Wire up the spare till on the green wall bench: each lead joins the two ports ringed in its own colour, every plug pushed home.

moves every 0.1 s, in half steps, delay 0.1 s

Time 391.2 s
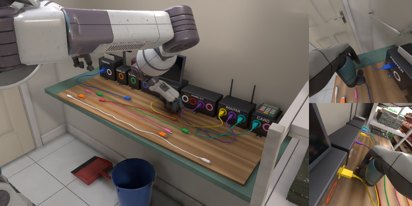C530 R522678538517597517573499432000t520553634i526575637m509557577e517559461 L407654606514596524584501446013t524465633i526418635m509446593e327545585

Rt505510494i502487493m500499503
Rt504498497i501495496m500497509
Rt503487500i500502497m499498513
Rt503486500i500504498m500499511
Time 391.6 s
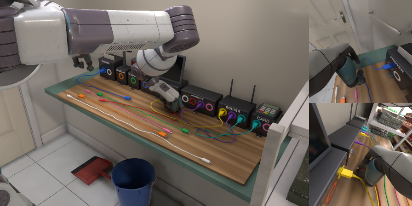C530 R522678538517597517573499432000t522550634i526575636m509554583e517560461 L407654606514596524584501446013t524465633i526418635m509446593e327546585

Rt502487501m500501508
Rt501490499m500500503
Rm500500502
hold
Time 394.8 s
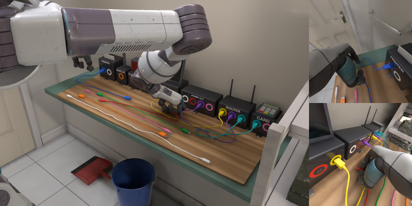C530 R522679535508597521594499467000t525545630i528571632m509553588e524557449 L407654606514596524584501446013t524465633i526418635m509446593e327545585

Rt502513494i503487494m500500496
Rt501509496i502490496m500500496
R498492499498502499500t501506497i500494497m500500496
R494474494492508498500m500500496
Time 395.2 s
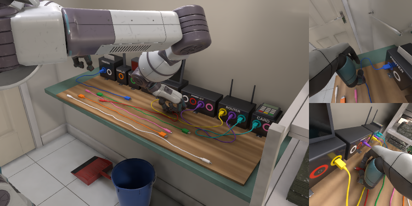C530 R522678535508598519594498466000t525545632i530570633m509554583e524557450 L407654606514596524584501446013t524465633i526418635m509446593e327545585

R494454487488516493500m500501497
R499444478491524485500t502510496i502491497
R510450469495530481500t502512495i502489495m500502499
R523468458497534477500t502514494i502487494
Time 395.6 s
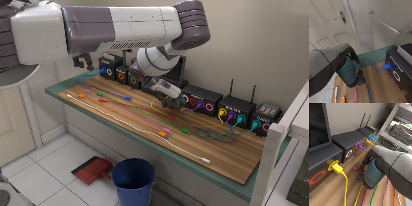C530 R522669531517598512589490455000t525545632i528570634m509554579e523553452 L407654606514596524584501446013t524465633i526418635m509446593e327545585

R535482451496534479500t502516492i502485492
R538494453494532480500t503518491i504484491
R533500461494526482500t503520489i503482489
R517502480
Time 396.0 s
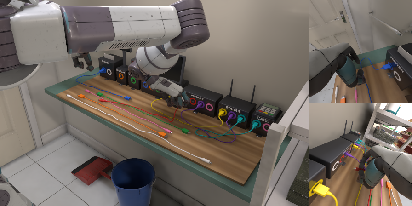C530 R529666521532595504574477437000t524546632i529569634m509556579e522555453 L407654606514596524584501446013t524465633i526418635m509446593e327545585

Rt504519489i504483489
R500498500t504515492i503487492m500501499
Rt503511494i502490494m500501497
Rt503508496i501493496m500501498
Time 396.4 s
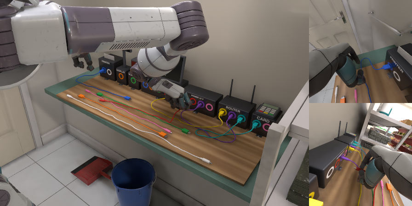C530 R530666520535594502571475435000t524546632i529569634m509556578e522555453 L407654606514596524584501446013t524465633i526418635m509446593e327545585

Rt502508496
Rm500499501
hold
R502500504
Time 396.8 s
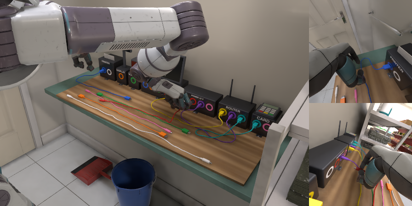C530 R530666520535594502571475435000t525545632i527570634m509556577e522555453 L407654606514596524584501446013t524465633i526418635m509446593e327545585

R518504520501502498500
R533508539
R537510546501502498500
R534508544504502498500t502510495i502491495m500500501
